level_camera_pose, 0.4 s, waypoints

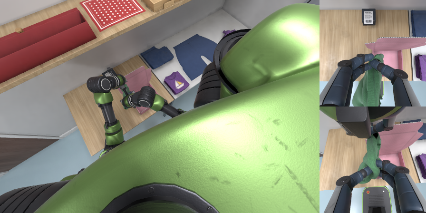R -201 618 269, -37 77 53, 82 0 58, 0, tips 0 -6 141, 12 10 145, -12 8 145. L -262 617 356, -26 89 37, 86 4 51, 0, tips 0 2 140, 12 -6 144, -12 -5 144. Base. Camera 1800, 0 95 31, 100 0 0
R450654317463577553582500558000t500500500i500500500m500500500 L435654339474589537586504551000t500500500i500500500m500500500 B500500500

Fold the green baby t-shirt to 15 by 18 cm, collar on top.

Rt500515492i500483492m500486494 Lt500488493i500513494m500511495 B499614503
